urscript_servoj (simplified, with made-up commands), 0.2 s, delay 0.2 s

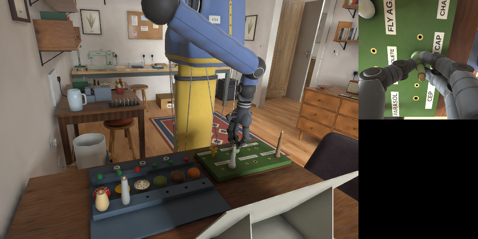R joints 84 31 -119 114 -63 -16 -10, 575 -122 829, -4 -1 -100, -100 0 4, 5, tips 0 -15 177, 15 11 178, -15 12 179. Torso joints 855. Base. Camera 1310 -721 1293, -86 35 -36, 37 93 3
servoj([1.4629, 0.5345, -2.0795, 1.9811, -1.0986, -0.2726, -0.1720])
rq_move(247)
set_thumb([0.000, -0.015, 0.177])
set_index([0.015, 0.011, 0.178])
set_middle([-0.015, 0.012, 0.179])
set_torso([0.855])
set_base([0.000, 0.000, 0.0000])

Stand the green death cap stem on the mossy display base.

rq_move(233)
set_thumb([0.000, -0.020, 0.177])
set_index([0.015, 0.017, 0.178])
set_middle([-0.015, 0.017, 0.179])
